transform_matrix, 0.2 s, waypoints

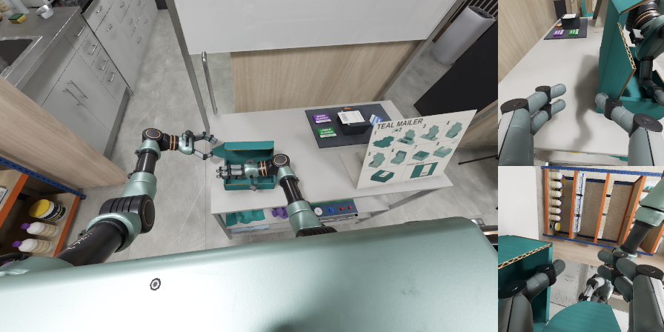R 454 57 105, 4 98 -20, -18 20 96, 42, tips 0 -30 145, 12 30 146, -12 30 146. L 592 89 115, 9 -89 -44, -99 -5 -12, 39, tips 0 28 145, 12 -28 146, -12 -28 146. Base. Head -7 60. Camera 116 -7 754, 49 -6 -87, -12 -99 0
right matrix: -0.983 -0.177 0.044 0.454 0.007 0.203 0.979 0.057 -0.182 0.963 -0.199 0.105; gripper: 0.042; thumb: 0.000 -0.030 0.145; index: 0.012 0.030 0.146; middle: -0.012 0.030 0.146
left matrix: -0.086 -0.992 0.094 0.592 -0.449 -0.045 -0.892 0.089 0.889 -0.119 -0.442 0.115; gripper: 0.039; thumb: 0.000 0.028 0.145; index: 0.012 -0.028 0.146; middle: -0.012 -0.028 0.146
base: 0.000 0.000 0.000
head: -0.121 1.052

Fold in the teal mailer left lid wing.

right matrix: -0.986 -0.163 0.040 0.452 0.004 0.211 0.978 0.055 -0.167 0.964 -0.207 0.094; gripper: 0.068; thumb: 0.000 -0.055 0.146
left matrix: -0.135 -0.991 0.004 0.570 -0.432 0.055 -0.900 0.081 0.892 -0.124 -0.435 0.115; gripper: 0.040; thumb: 0.000 0.029 0.145
